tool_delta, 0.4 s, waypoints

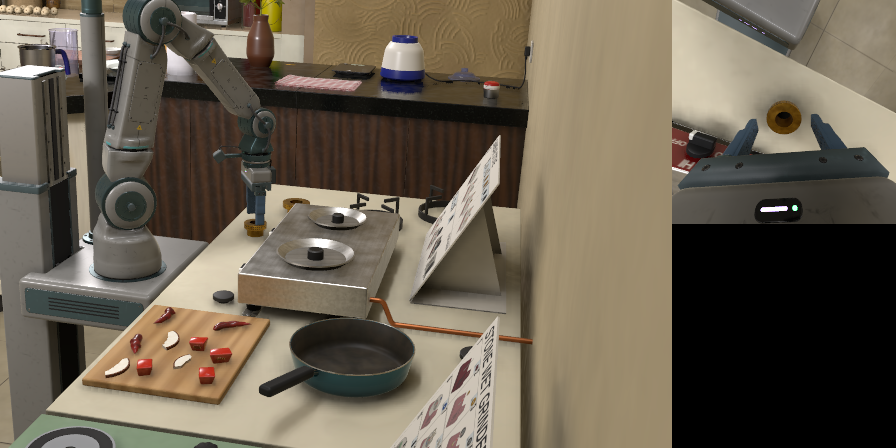R -162 667 1995, 0 100 0, -32 0 95, 76. Base. Camera 719, 1 32 95, 100 -4 0

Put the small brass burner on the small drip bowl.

R500501525501500500500 B500500500
